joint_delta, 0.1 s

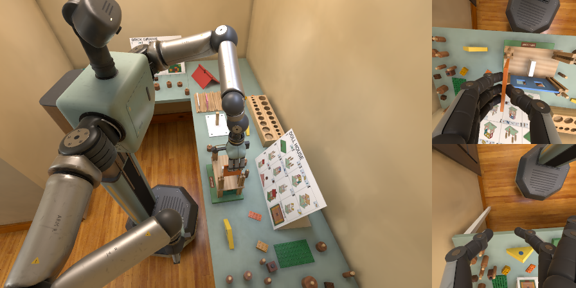R joints 99 86 -118 137 -76 -13 35, 299 -372 190, -1 0 -100, -26 97 1, 37, tips 0 -29 145, 23 103 129, 0 26 147, -23 101 131. L joints 109 6 -109 97 -66 15 107, 488 -57 301, 3 -10 -99, -25 96 -10, 0, tips 0 10 144, 23 -8 147, 0 -8 146, -23 -8 146. Torso joints 844. Base. Camera 444 -544 1035, -5 63 -78, 100 10 2

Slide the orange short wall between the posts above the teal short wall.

R500501500500500500500500t500500500i500500500m500500500r500502497 L492502498502506491500501t500477487i500515493m500515493r500515493 B500500500
